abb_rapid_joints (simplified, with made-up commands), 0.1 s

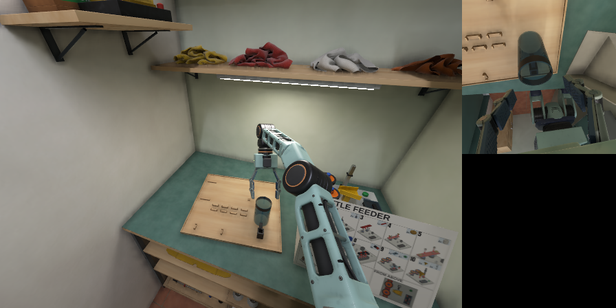R joints -11 74 38 31 -30 113 12, 544 198 185, -50 -18 -84, 32 -95 1, 94. Torso joints 401. Base. Camera 3 165 756, 78 28 -56, 33 -94 0
MoveAbsJ [-11.2,73.9,37.6,31.4,-30.2,112.6,12.4], v10, fine, tool0;
g_MoveTo 94.4;
Set_torso [400.8];
Set_base [0.0,0.0,0.0];

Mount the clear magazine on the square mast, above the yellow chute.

MoveAbsJ [-11.0,73.9,37.6,32.4,-30.1,111.4,12.7], v60, fine, tool0;
Set_base [0.0,0.2,0.0];
